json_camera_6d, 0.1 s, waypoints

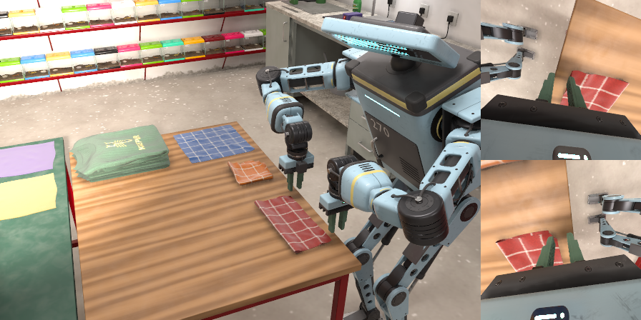R 190 91 1566, 0 87 50, 91 -20 35, 24. L 293 203 1368, 2 86 51, -91 22 -34, 25. Base. Camera 1693, -2 -86 -50
{"right": {"position": [0.190, 0.091, 1.566], "rotation": [-0.406, -0.456, 0.792, 0.914, -0.205, 0.350], "gripper": 0.024}, "left": {"position": [0.293, 0.203, 1.368], "rotation": [0.404, 0.456, -0.793, -0.915, 0.220, -0.339], "gripper": 0.025}, "base": [0.000, 0.000, 0.000]}

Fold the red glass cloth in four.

{"right": {"position": [0.189, 0.087, 1.563], "rotation": [-0.405, -0.455, 0.793, 0.914, -0.205, 0.350], "gripper": 0.024}, "left": {"position": [0.293, 0.199, 1.366], "rotation": [0.404, 0.455, -0.794, -0.915, 0.220, -0.339], "gripper": 0.025}, "base": [0.000, 0.000, 0.000]}
